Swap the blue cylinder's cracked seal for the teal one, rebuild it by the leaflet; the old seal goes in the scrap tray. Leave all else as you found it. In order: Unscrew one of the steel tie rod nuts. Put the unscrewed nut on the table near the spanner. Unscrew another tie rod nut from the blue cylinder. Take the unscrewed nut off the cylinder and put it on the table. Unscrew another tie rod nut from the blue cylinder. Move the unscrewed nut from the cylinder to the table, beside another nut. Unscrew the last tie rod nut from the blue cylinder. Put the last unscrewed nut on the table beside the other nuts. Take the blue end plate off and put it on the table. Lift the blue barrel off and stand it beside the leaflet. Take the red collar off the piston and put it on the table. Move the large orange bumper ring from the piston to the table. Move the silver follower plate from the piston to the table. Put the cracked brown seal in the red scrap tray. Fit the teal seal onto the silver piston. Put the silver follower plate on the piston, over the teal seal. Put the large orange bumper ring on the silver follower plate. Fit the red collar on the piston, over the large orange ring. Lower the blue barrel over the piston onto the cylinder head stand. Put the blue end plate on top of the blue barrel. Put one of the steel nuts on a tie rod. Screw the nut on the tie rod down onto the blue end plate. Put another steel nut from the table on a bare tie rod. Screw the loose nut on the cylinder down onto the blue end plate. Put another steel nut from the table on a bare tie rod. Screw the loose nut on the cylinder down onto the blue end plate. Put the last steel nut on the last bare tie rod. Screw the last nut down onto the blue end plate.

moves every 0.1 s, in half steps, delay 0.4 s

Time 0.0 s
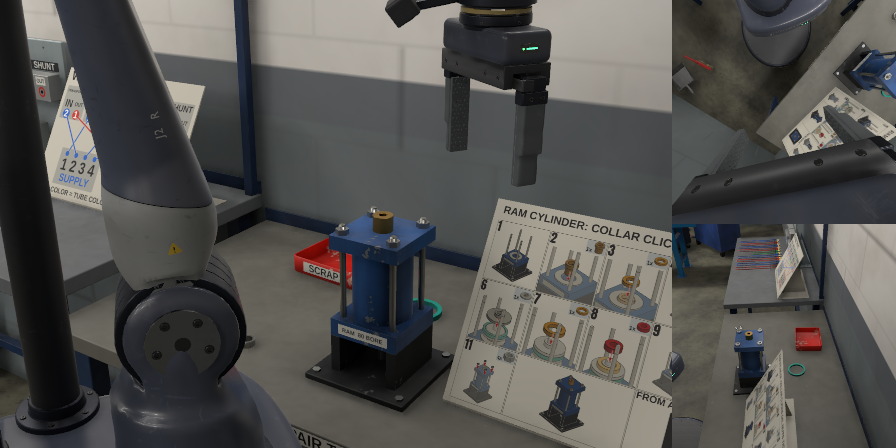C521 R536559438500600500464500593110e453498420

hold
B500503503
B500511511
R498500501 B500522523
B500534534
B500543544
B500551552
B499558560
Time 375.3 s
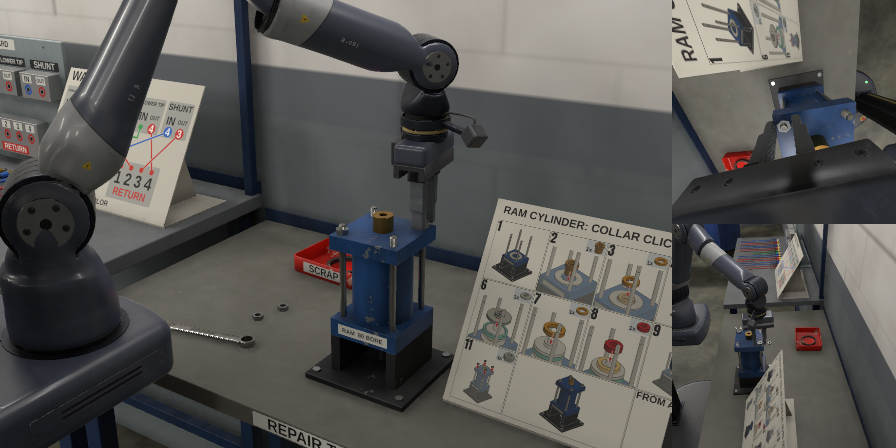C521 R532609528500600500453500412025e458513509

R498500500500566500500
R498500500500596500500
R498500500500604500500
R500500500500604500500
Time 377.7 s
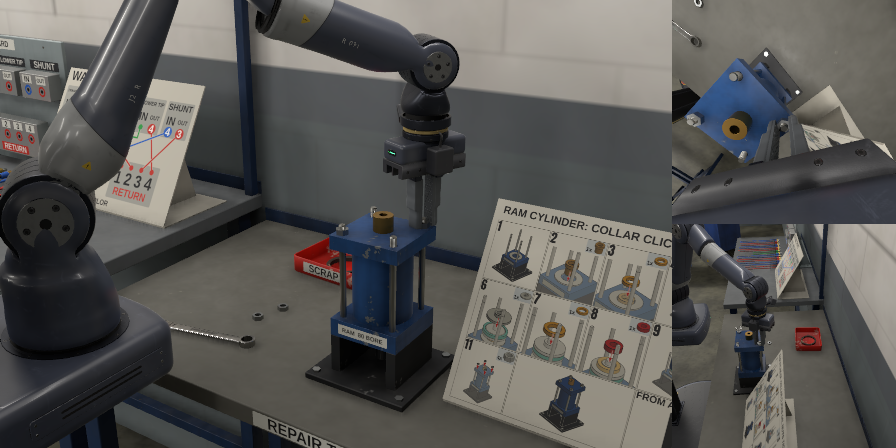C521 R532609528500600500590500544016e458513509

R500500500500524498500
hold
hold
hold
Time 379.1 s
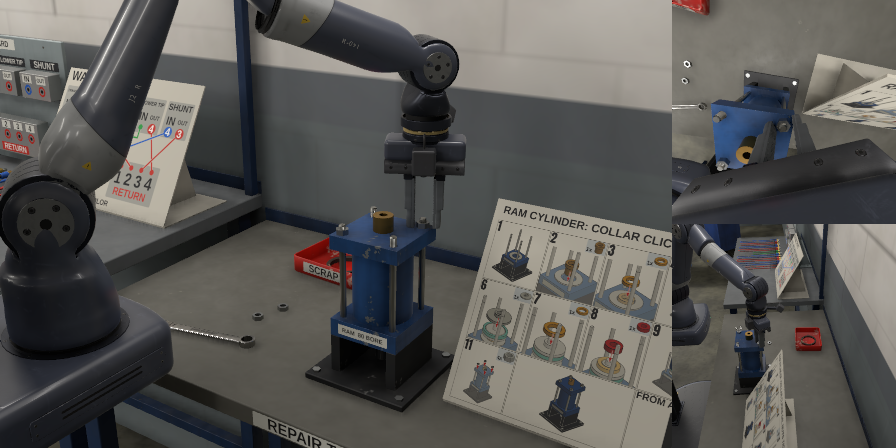C521 R532609528500600500599500486026e458513509

R485480511500472500500
R472490524500460500500
R456496537500454500500
R441500548500444500500
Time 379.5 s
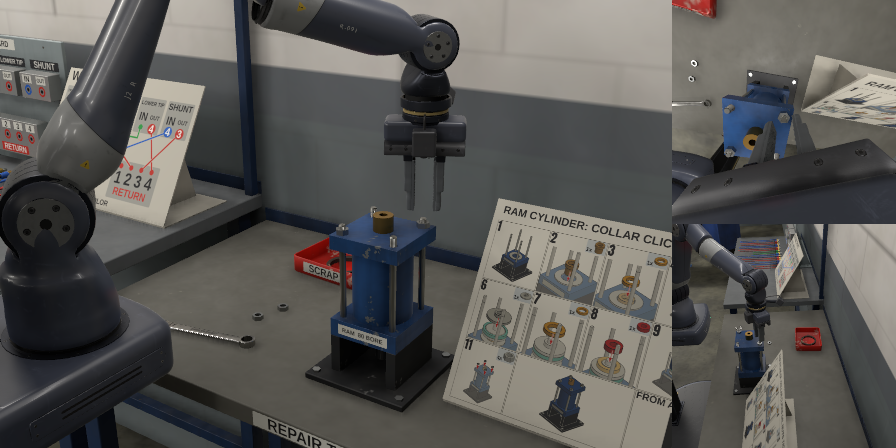C521 R532602528500600500599500488026e455511508

R430504557500436500500
R424512563500430502500
R422520567500426502500
R422528565500426500500
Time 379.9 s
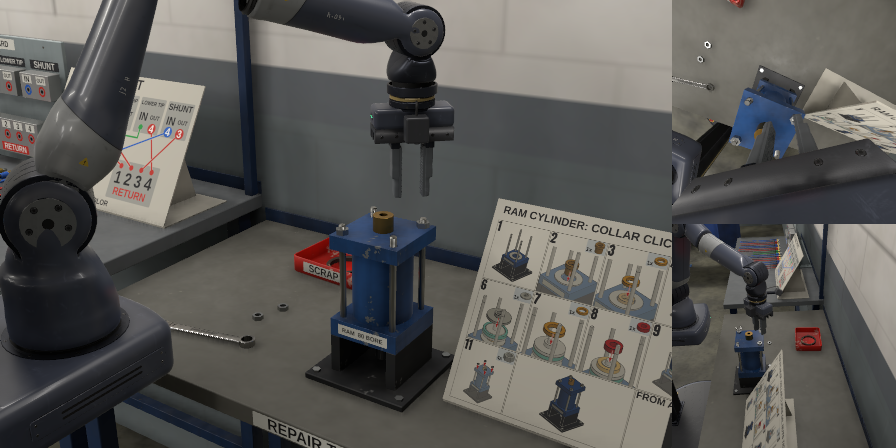C521 R526599533500600500599500515029e450509510

R426534563502428500500
R428540561502426502500
R432548557500428502500
R435558554500428500500
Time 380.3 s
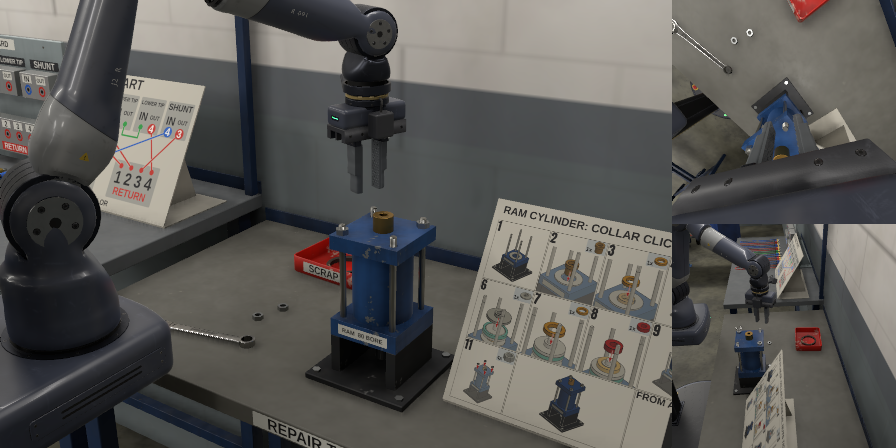C521 R510602547500600499578500562029e442506513

R441566550502428500500
R447574546502426502500
R451580541500426500500
R458586533500426500500
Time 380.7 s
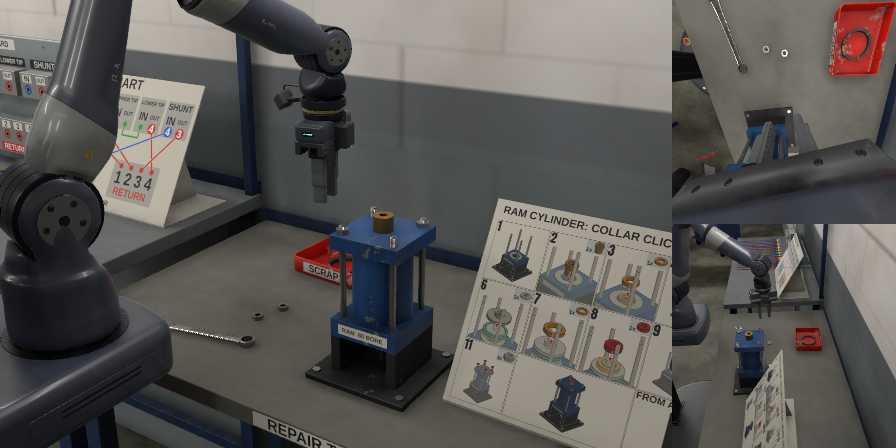C521 R495611561500600499533501594029e438505518

R468590526502426500500
R475596520502428502500
R483594513500430500500
R489584509500438500500
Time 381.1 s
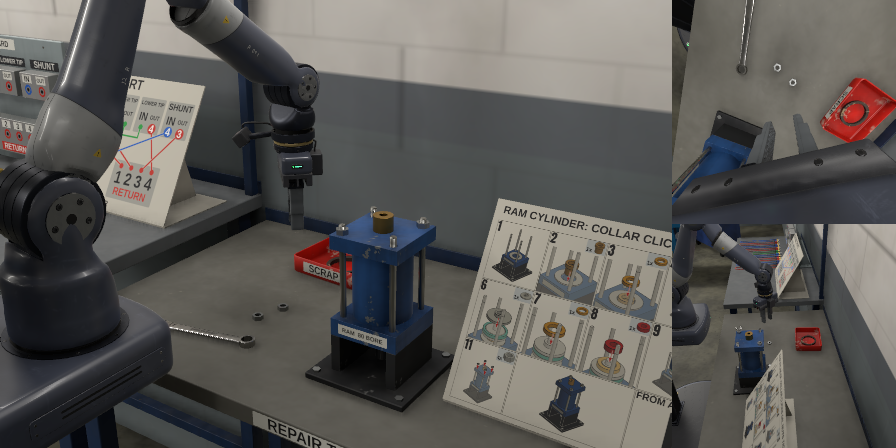C521 R483627572500600499478501598029e440509528

R492572505500446500500
R498554500502462500500
R500538498502482500500
R500524498500494500500
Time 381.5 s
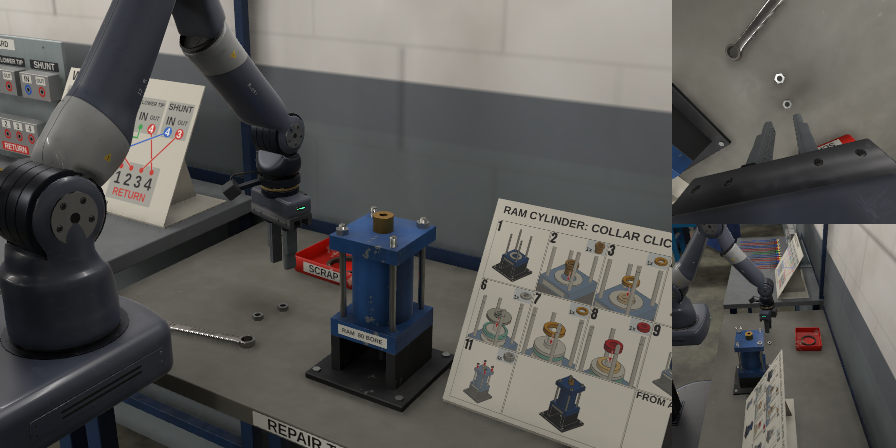C521 R477648577500600500431500572029e446519541

hold
hold
hold
hold
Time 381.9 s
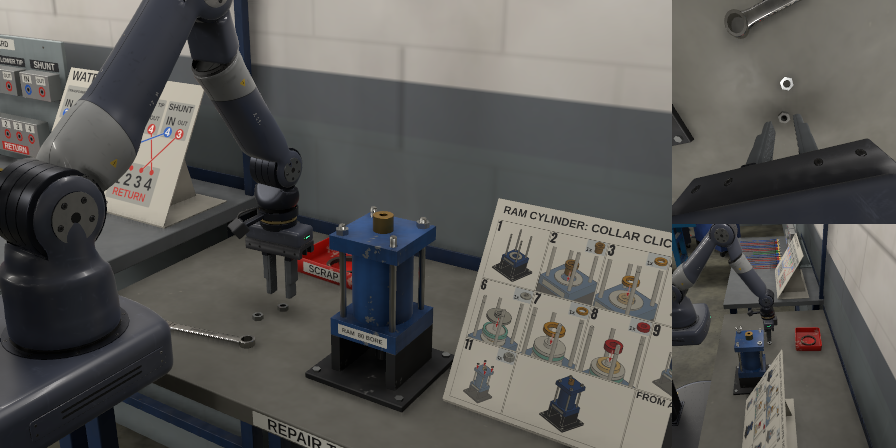C521 R476661577500600500413500549029e451527548

hold
R500512498
R502524500
R502524500502502500500
R500516498
R500508498
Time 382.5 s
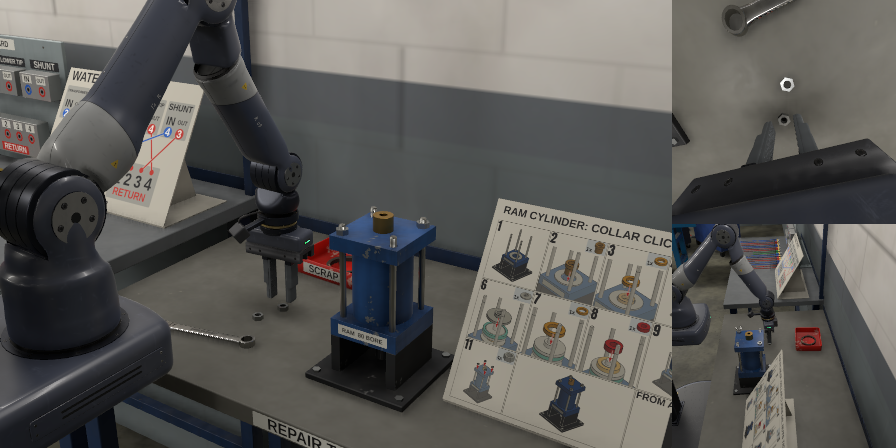C521 R476662577500600500413500549029e451528548

R500502498
hold
R500498498500500500483
hold
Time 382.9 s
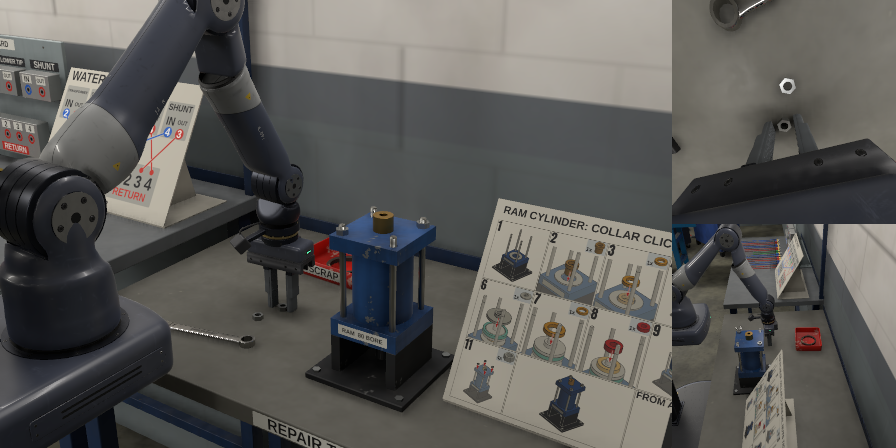C521 R476667578500600500413500550029e453531550

hold
hold
hold
hold
hold
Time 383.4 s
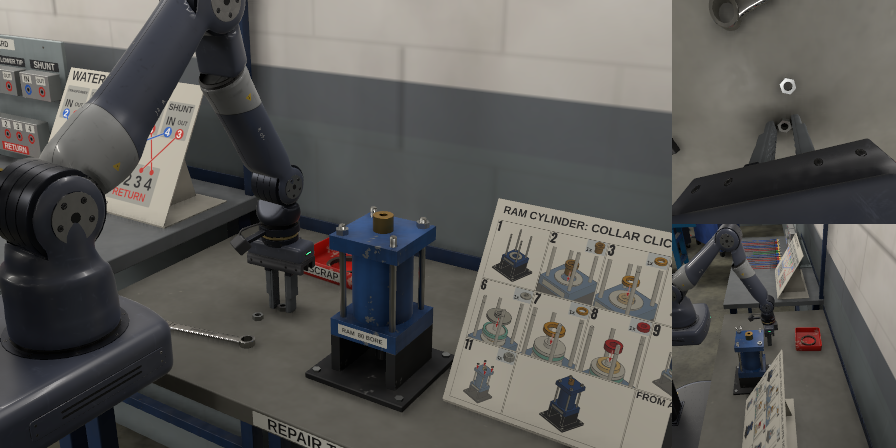C521 R477667578500600500413500550019e454531550

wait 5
R500480498500496500500
R500458498500490500500
R502438496500472500500
R505424492500452500500
R513412485500440500500
R519406479500434500500
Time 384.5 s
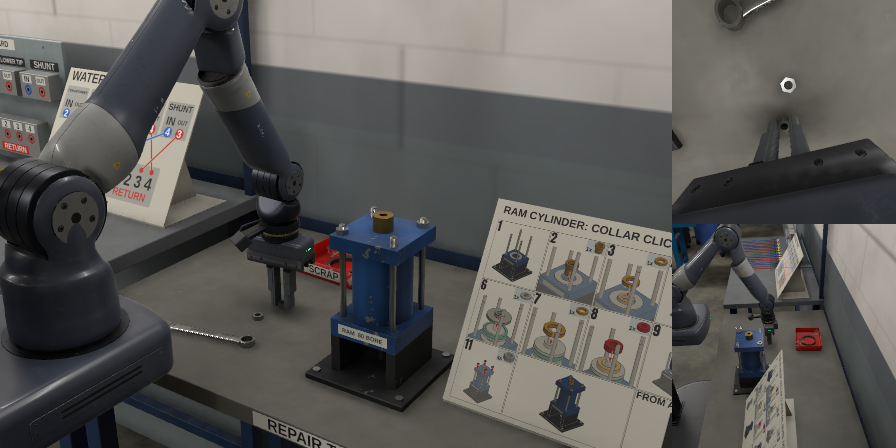C521 R477664578500600500412500548017e453530550

R526406474500432500500
R532408468498428500500
R538414461498428500500
R543416457500430498500
